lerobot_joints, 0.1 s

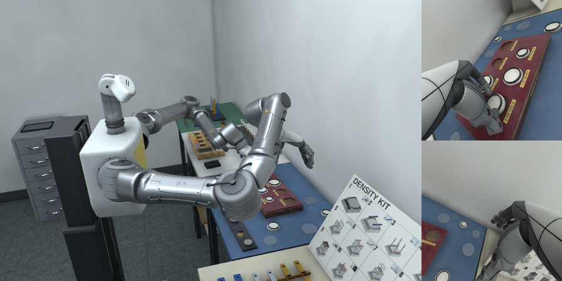R joints 83 51 -46 97 -116 96 -124, 647 -115 274, 0 0 -100, 100 0 0, 104, tips 9 -10 133, 25 112 135, 7 113 135, -11 113 131. L joints 58 71 -72 131 42 -53 60, 579 191 54, 2 -4 -100, -89 46 -4, 17, tips 16 -28 123, 18 -73 124, 7 -48 68, -11 -47 60. Torso joints 647. Base. Camera 335 -1167 851, 4 91 -40, 100 -7 -6
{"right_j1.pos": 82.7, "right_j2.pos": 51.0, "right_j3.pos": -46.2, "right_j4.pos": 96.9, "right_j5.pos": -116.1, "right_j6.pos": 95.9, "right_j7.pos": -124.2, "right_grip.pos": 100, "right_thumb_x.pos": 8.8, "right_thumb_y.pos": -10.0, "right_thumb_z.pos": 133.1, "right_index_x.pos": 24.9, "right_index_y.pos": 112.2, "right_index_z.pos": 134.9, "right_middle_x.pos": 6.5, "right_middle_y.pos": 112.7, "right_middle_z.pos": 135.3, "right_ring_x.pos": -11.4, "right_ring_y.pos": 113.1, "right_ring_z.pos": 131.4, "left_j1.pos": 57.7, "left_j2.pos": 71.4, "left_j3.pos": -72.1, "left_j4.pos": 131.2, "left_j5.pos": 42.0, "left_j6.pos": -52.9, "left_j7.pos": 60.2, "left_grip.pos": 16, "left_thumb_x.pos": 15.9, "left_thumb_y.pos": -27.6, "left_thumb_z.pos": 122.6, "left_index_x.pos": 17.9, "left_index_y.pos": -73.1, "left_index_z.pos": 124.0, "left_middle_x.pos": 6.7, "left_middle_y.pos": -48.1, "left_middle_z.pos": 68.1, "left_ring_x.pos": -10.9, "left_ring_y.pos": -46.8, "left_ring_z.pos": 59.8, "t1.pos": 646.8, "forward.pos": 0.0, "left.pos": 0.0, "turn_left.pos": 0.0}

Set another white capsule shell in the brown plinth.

{"right_j1.pos": 82.7, "right_j2.pos": 51.0, "right_j3.pos": -46.2, "right_j4.pos": 97.0, "right_j5.pos": -116.1, "right_j6.pos": 95.9, "right_j7.pos": -124.2, "right_grip.pos": 100, "right_thumb_x.pos": 8.8, "right_thumb_y.pos": -9.9, "right_thumb_z.pos": 133.1, "right_index_x.pos": 24.9, "right_index_y.pos": 112.2, "right_index_z.pos": 134.9, "right_middle_x.pos": 6.5, "right_middle_y.pos": 112.7, "right_middle_z.pos": 135.4, "right_ring_x.pos": -11.4, "right_ring_y.pos": 113.0, "right_ring_z.pos": 131.4, "left_j1.pos": 56.6, "left_j2.pos": 70.6, "left_j3.pos": -72.3, "left_j4.pos": 130.6, "left_j5.pos": 40.4, "left_j6.pos": -52.7, "left_j7.pos": 60.5, "left_grip.pos": 1, "left_thumb_x.pos": 16.8, "left_thumb_y.pos": -36.0, "left_thumb_z.pos": 120.7, "left_index_x.pos": 18.6, "left_index_y.pos": -64.1, "left_index_z.pos": 121.0, "left_middle_x.pos": 6.7, "left_middle_y.pos": -47.6, "left_middle_z.pos": 68.4, "left_ring_x.pos": -10.9, "left_ring_y.pos": -46.4, "left_ring_z.pos": 60.2, "t1.pos": 646.9, "forward.pos": -0.1, "left.pos": 0.0, "turn_left.pos": 0.0}
